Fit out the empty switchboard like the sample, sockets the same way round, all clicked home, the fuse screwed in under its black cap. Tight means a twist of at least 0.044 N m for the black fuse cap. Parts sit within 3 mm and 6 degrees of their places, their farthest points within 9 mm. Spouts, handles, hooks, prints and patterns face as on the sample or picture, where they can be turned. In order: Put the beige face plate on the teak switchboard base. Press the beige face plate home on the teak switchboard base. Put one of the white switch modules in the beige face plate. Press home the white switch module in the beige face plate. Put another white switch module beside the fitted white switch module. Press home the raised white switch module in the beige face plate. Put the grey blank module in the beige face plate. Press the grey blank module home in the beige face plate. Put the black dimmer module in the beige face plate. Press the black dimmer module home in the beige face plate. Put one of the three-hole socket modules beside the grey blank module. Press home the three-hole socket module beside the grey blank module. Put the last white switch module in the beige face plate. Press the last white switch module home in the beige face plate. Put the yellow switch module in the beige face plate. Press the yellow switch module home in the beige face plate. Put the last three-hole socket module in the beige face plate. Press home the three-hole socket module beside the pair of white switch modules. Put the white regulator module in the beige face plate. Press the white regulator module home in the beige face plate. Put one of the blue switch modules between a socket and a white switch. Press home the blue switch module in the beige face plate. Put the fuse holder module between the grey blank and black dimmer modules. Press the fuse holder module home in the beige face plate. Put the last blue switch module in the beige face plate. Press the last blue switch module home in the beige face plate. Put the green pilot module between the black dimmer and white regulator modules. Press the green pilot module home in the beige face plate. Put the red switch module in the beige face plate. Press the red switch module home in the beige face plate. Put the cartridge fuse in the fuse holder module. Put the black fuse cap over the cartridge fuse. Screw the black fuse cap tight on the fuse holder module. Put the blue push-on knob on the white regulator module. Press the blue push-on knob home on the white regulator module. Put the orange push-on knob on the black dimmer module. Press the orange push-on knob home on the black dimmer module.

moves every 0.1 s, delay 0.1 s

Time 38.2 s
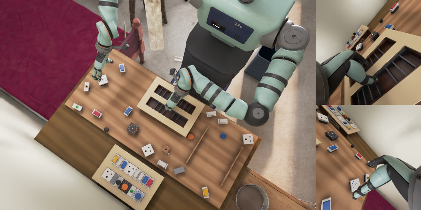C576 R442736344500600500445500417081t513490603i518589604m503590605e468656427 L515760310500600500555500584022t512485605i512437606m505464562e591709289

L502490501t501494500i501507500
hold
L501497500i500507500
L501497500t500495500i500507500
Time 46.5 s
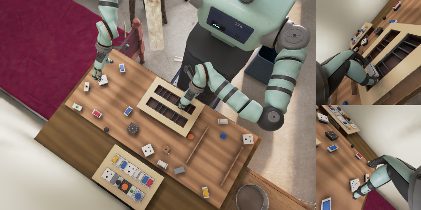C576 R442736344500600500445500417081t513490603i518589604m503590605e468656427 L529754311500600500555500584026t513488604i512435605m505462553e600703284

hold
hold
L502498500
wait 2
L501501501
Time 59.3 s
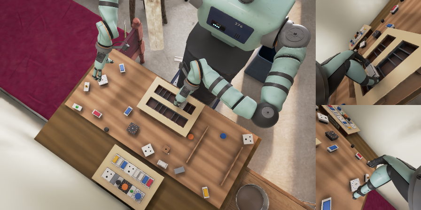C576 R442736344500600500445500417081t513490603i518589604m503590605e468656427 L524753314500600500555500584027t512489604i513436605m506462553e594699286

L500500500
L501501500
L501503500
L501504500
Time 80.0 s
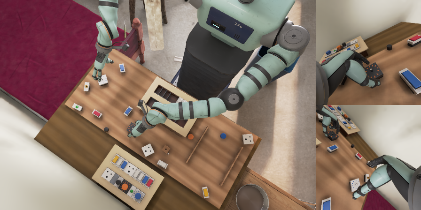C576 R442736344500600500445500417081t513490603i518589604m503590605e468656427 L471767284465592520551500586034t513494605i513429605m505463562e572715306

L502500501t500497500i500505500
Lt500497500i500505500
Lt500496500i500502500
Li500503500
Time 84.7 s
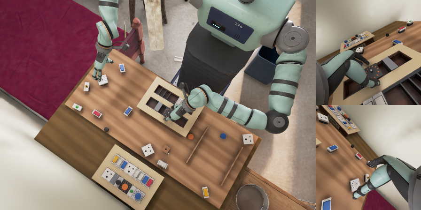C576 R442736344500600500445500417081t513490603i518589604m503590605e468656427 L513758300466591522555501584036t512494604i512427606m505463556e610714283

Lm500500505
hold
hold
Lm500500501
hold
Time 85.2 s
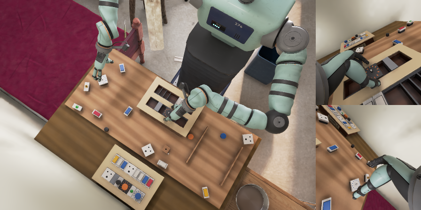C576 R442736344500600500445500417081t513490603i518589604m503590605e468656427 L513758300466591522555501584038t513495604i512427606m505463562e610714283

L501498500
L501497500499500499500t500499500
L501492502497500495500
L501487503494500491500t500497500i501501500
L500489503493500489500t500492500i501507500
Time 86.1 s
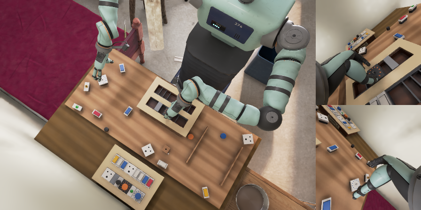C576 R442736344500600500445500417081t513490603i518589604m503590605e468656427 L513755301488599508555500584020t513483605i513437606m505463562e600705284

L500498502493500489500t500497500i500505500
L500498501496500493500t500501500
Lt500496499i501507498m500500499
Lt500498500i500501500m500500501
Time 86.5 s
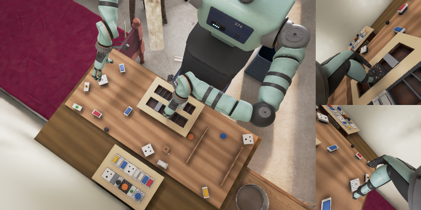C576 R442736344500600500445500417081t513490603i518589604m503590605e468656427 L512754301500600500554500584014t513480605i513444606m505463562e592701287

L502499500500501500500m500500501
L502500500
L502502500
L501504501
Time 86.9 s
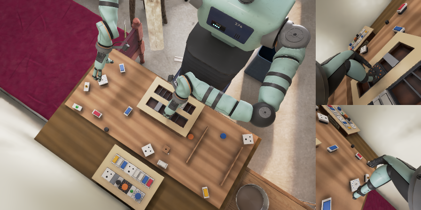C576 R442736343500600500445500417081t513490603i518589604m503590605e468656427 L513755301500600500555500583012t513478605i513444606m505463563e592701287

L501505501
L501505500
L501505500
L502505501
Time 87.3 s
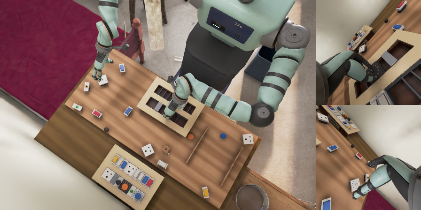C576 R442736344500600500445500417081t513490603i518589604m503590605e468656427 L512758301500600500555500583012t513478605i513444606m505463563e592703287

L502507501i500499500
L502510501500500500500
L502513501
L501513500
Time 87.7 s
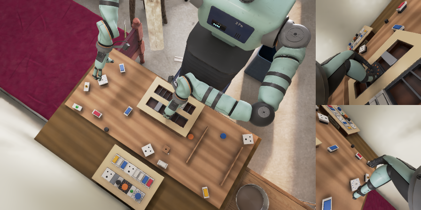C576 R443736344500600500445500417081t513490603i518589604m503590605e468656427 L513758301499600499555501583011t513477604i513444605m505463563e592703287

hold
Lt500501501
hold
L502511500t500504501i500496500
L501500499t500511501i500489500
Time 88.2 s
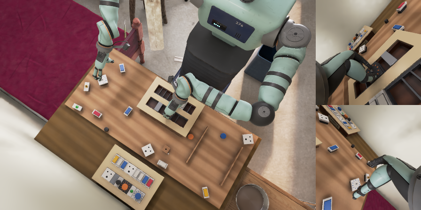C576 R443736344500600500445500417081t513490603i518589604m503590605e468656426 L512758301499600499555501583011t513477604i513444605m505463563e592704288

L500488497499501500500t500520500i500482499
L496483491498504500500t500525499i500479499
L493485485497506498500t500511499i500491500
L487491476496509496500t500502500i500499501
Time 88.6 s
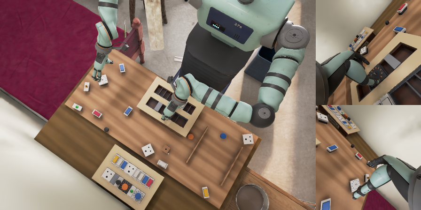C576 R442736343500600500445500417081t513490603i518589604m503590605e468656427 L511755299500600499557501582037t513494605i513427605m505463563e593701287

L481496467496513495500t500497500
L477499460495515494500i500502500e489500506
L475500456494516494500
L474500455493517495500
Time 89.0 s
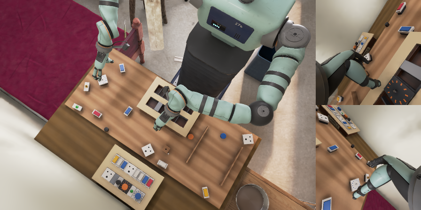C576 R442736344500600500445500417081t513490603i518589604m503590605e468656427 L503753285507599492571500570039t513496604i513426606m505463563e590701289

L476502458493516496500
L480506464493514497500
L484511471494511497500
L489514480495508499500
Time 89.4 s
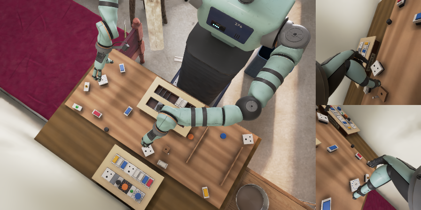C576 R442736343500600500445500417081t513490603i518589604m503590605e468656427 L492755266512597481585499552039t513496604i513426605m505463563e581703295

L494514488497505500500
L499510494
L501506499
hold
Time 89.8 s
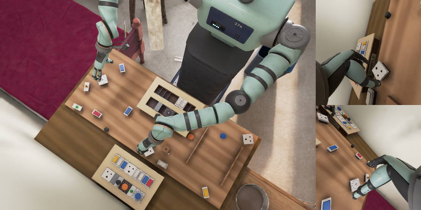C576 R442736344500600500445500417081t513490603i518589604m503590605e468656427 L488761259513596476589500545039t513496604i513426605m505463563e575707300

hold
hold
hold
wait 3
L503503502
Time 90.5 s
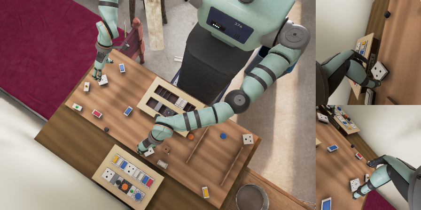C576 R442736344500600500445500417081t513490603i518589604m503590605e468656427 L488762259512596476589500545039t513496604i513426605m505463563e574707301

L503508502
L502509502
L502508501t500498500i500503500
L502506501499501500500t500495500i500506500
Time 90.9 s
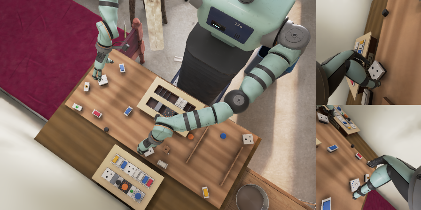C576 R442736344500600500445500417081t513490603i518589604m503590605e468656427 L488765260512596476589500545039t513496604i513426605m505463563e574709302

L502504501
L503502501500500500500t500496500i500505500
L503500501t500496500i500505500
L502499501t500496500i500505500
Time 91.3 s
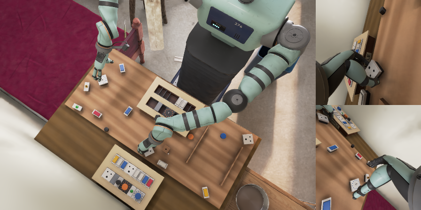C576 R442736344500600500445500417081t513490603i518589604m503590605e468656427 L488768260512596475590500544031t513491604i513432605m505463563e573710302

Lt500496500i500505500
Lt500498500i500502500m500500499
Lt501493499i501507499m500500498
Lt501488499i501511498m500500497
L502497501t501488499i501512498
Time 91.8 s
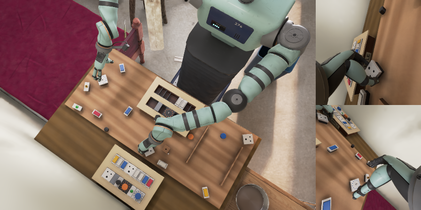C576 R442736344500600500445500417081t513490603i518589604m503590605e468656427 L488768260512596475590500544027t513489604i513436605m505463561e573710303

L503491501t501487499i501513498m500500497
L503484502
L503473508500498500500m500500497
L503464516500496500500e507480490
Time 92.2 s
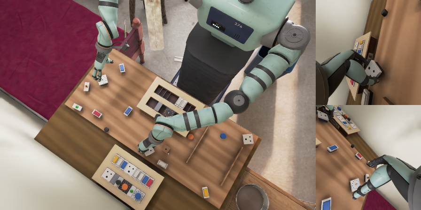C576 R442736343500600500445500417081t513490603i518589604m503590605e468656427 L488763260512596475589500545026t513488605i513436605m505463558e574709301

L504466529500494500500e506479491
L506474541500491500500t500487498m500500498e503483495
L506484548501487500500
L505492552501483500500
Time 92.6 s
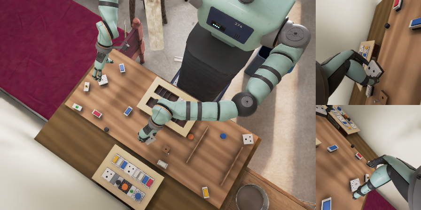C576 R442736344500600500445500417081t513490603i518589604m503590605e468656427 L490751274515596476584501555026t513488605i513436605m505463556e578701297

L505498553500482499500m500500498
L505499554500482499500
L506500553500484500500
L506500550500486500500e479495522
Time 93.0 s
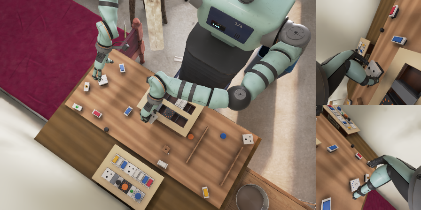C576 R442736344500600500445500417081t513490603i518589604m503590605e468656427 L492750297520596481567501575026t513488604i513436605m505463554e572698302

L505503541501490499500e482496520
L504506529501493499500
L503506516500496500500
L501503506
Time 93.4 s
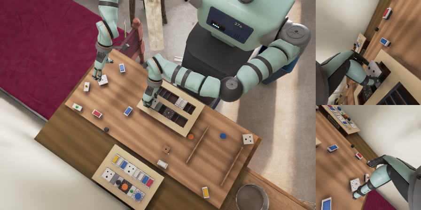C576 R442736344500600500445500417081t513490603i518589604m503590605e468656427 L493753313523596484556500583026t513488604i513436605m505463553e565697309

L502501502
hold
hold
hold
L500499500
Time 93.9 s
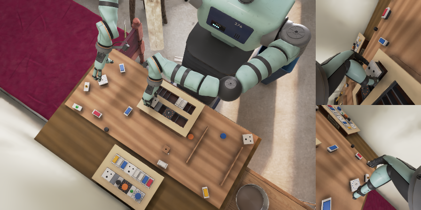C576 R442736344500600500445500417081t513490603i518589604m503590605e468656427 L493753314523596484555501583026t513488604i513436605m505463553e564698310

L500500499500499500500
L501502500
L502503501
L502504501
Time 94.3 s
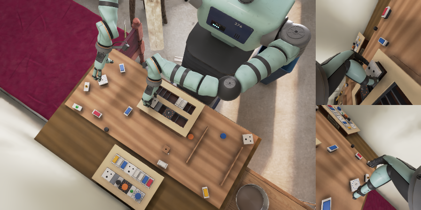C576 R442736344500600500445500417081t513490603i518589604m503590605e468656427 L493755314523596485554500584026t513488604i513436605m505463553e564698311

L501505500
L501504500
L502502500
L502500500
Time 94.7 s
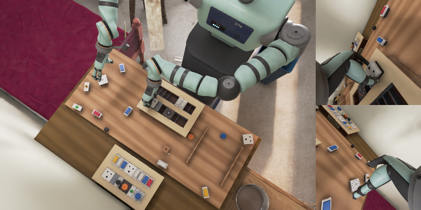C576 R442736344500600500445500417081t513490603i518589604m503590605e468656427 L493757314523596485555500584026t513488604i513436605m505463553e564700311

hold
hold
L502500501
L502502501t501490499i501510499m500499499
Lt500497500i500503500m500499500
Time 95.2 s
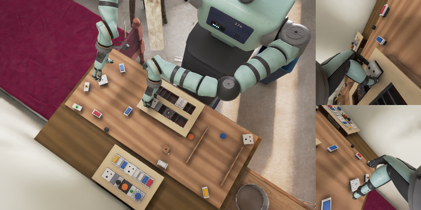C576 R442736344500600500445500417081t513490603i518589604m503590605e468656427 L493758314523596485555500584026t512488604i513436605m505463553e564700311

Lt500501500i500499500m500501500
L502499500t500502500m500501501
Lt500502500i500499500
Lt500502500i500498500
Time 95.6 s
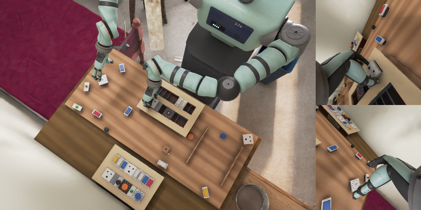C576 R442736344500600500445500417081t513490603i518589604m503590605e468656427 L493759314523596485555500584029t512490605i513434605m505463553e564701311

Lt500505500i500494500m500500501
L501498501i500493500m500500504
L501497501501500501500i500495500m500500505
L503492500503501504500t500501500i500498500m500500505
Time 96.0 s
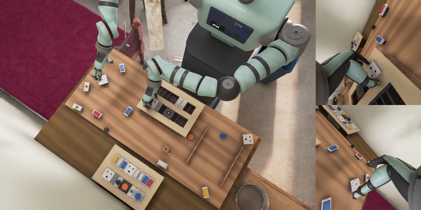C576 R442736344500600500445500417081t513490603i518589604m503590605e468656427 L493758314523596485555500584036t512494605i512428606m505463556e564701311

L505488500505501508500t500497500i500502500m500500505
L505490500506500510500t500491500i500508500
L504494500507499510500t500488500i500511500
L503497499507500510500t500489500i500511500
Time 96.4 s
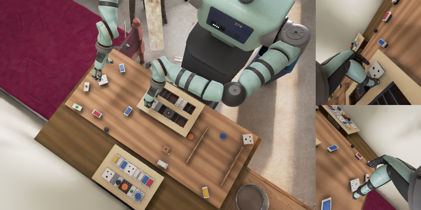C576 R442736343500600500445500417081t513490603i518589604m503590605e468656427 L494755314511599492555501584029t512490605i512432606m505464562e568699306

L502498499506500510500t500490500i500508500
L502499500504500506500t500497500i500506500
Lt500496500i500504500
Lt500497499i500505499
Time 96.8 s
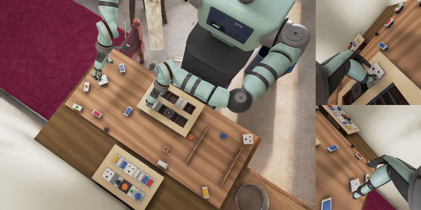C576 R442736343500600500445500417081t513490603i518589604m503590605e468656427 L494755314500600500555500584015t512480605i513442606m505464562e574701300

Lt501492498i501509498m500500498
Lt500499500i500501500m500500501
Li500498501m500500501
L501500500
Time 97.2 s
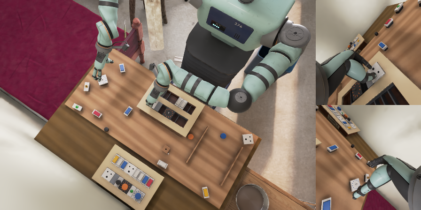C576 R442736344500600500445500417081t513490603i518589604m503590605e468656427 L494755314500600500555500584008t513476604i513447605m505464562e574701300

L501501500i500498500
L502504501
L502506501
L502507501
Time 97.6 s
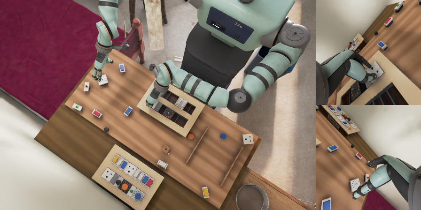C576 R442736344500600500445500417081t513490603i518589604m503590605e468656427 L494757314500600500555500584011t513477604i513444605m505464562e574702300

L501507500
L501510500
L501513500
L501513500
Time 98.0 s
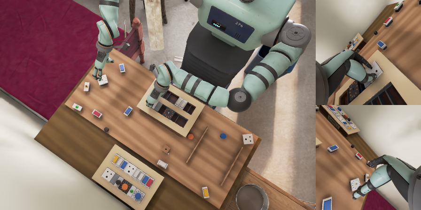C576 R443735344500600500445500417081t513490603i518589604m503590605e468656427 L494758314499600499555501584011t512477604i513444605m505464562e574704301

hold
Lt501501501
Lt501497500i500502500
L502511500t501495499i501504499m500500499
L502501500500501500500t501501500i500499500
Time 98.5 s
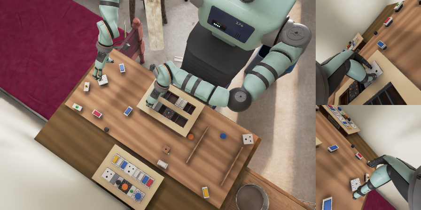C576 R443736344500600500445500417081t513490603i518589604m503590605e468656426 L494758314499600500555501584011t512477604i513444605m505464562e573704301

L502490499499502500500t501511501i500490501
L502486497498505499500t500518501i500484501m500500501
L504489494498509497500t500516500i500485500m500500501
L505494491497514496500
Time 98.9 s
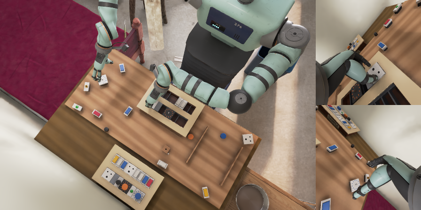C576 R442736343500600500445500417081t513490603i518589604m503590605e468656427 L493755313500600499558501581024t513485605i513435606m505464562e574702299

L505497486496517496500
L504499481495517496500t500502500
L504499477495517496500
L505499473495518496500
